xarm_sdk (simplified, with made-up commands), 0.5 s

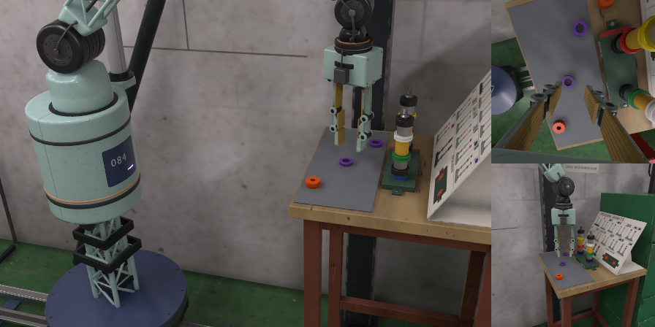R 770 197 947, 1 0 -100, 99 -17 1, 52. Base. Camera 1267 -1086 1653, -47 73 -49, 86 51 -5
arm.set_servo_cartesian([770.0, 196.7, 947.2, 179.4, 0.2, 80.5])
arm.set_gripper_position(251)
base.move(0.0, 0.0, 0.0)

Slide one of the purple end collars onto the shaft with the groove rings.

arm.set_servo_cartesian([757.4, 202.9, 935.7, 179.9, -0.1, 82.6])
base.move(-0.1, 0.0, 0.0)
